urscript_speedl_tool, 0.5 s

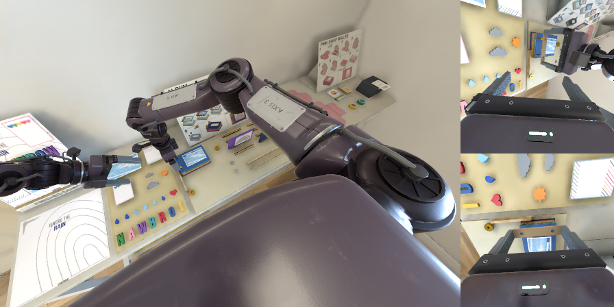R -254 601 341, 0 100 0, -51 0 86, 99. L -352 504 235, 61 71 36, 61 -71 36, 110. Base. Head -31 58. Camera 700, 0 85 53, 100 0 0

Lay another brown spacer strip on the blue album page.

speedl(in_tool([0.001, 0.003, 0.004, 0.00, 0.00, 0.00]), a=5) # right
rq_move(51) # right
speedl(in_tool([0.000, 0.000, -0.001, 0.00, 0.00, 0.00]), a=5) # left
rq_move(0) # left
set_base([0.000, 0.000, 0.000])
set_head([0.00, 0.00])
